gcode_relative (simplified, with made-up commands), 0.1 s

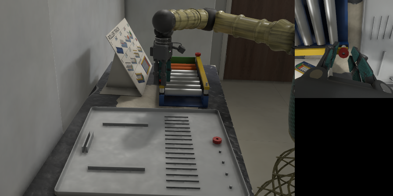R 643 -221 875, 0 0 -100, 39 92 0, 38. Base. Camera 720 989 1335, -1 -91 -41, -100 1 1

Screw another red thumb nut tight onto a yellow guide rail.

G91 G1 X-0.4 Y0.4 Z-0.7 A0.0 B0.0 C11.0 S38.3
